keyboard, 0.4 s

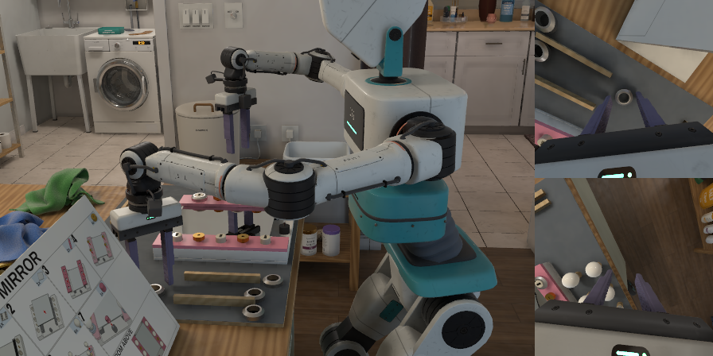R -97 532 1699, 0 100 0, 63 0 77, 54. L -242 616 1065, 0 100 0, -85 0 -53, 56. Base. Camera 651, -1 35 94, 100 2 0

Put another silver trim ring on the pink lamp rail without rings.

L> f12 x20
